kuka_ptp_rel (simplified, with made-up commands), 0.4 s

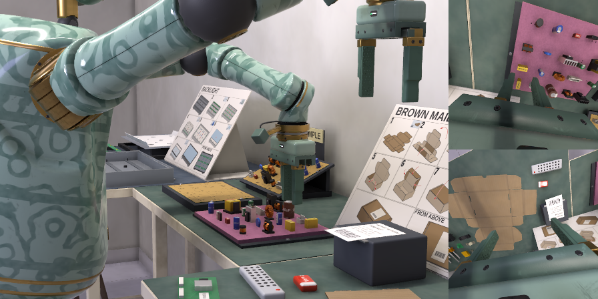R joints 139 58 -109 78 -126 138 147, 508 -426 322, 0 0 -100, 0 100 0, 110. L joints 112 3 -113 74 132 -86 98, 535 -12 84, 1 1 -100, -10 99 1, 34. Torso joints 265. Base. Camera 26 -1262 374, 28 95 -14, 96 -28 0

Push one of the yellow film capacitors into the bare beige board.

L: PTP_REL {A1 0.20, A2 -0.22, A3 -0.04, A4 0.54, A5 -0.02, A6 0.19, A7 0.61}
